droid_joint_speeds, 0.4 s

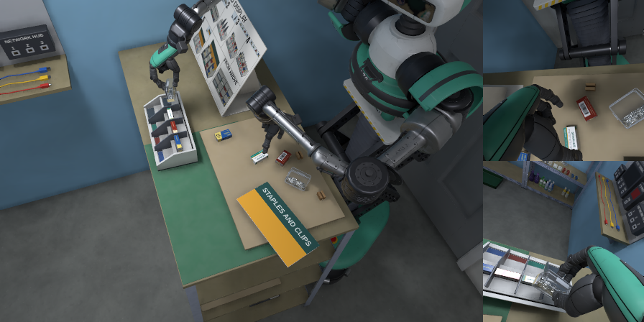R joints 113 42 -114 74 89 -58 53, 644 -243 1042, -10 17 -98, 96 -26 -14, 19, tips 15 30 124, 23 64 125, 6 64 125, -10 43 56, -22 42 51. L joints 80 25 -79 95 99 -92 -72, 391 16 959, 16 21 -96, 78 58 25, 53, tips 15 -1 124, 15 -93 125, 7 -44 74, -10 -40 66, -21 -39 59. Torso joints 292. Base. Camera 756 674 1926, -21 -53 -82, -94 34 3

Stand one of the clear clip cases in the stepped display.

[-0.01, 0.05, -0.12, 0.09, -0.38, 0.24, -0.39, 0.96, 0.000, 0.000, 0.000, 0.000, 0.000, 0.000, 0.000, 0.000, 0.000, 0.000, 0.000, 0.000, 0.000, 0.000, 0.000, -0.02, -0.37, -0.22, -0.73, 0.54, -0.54, 0.00, 0.45, 0.000, 0.000, 0.000, 0.000, 0.000, 0.000, 0.000, 0.000, 0.000, 0.000, 0.000, 0.000, 0.000, 0.000, 0.000, -0.007, 0.000, 0.000, 0.000]
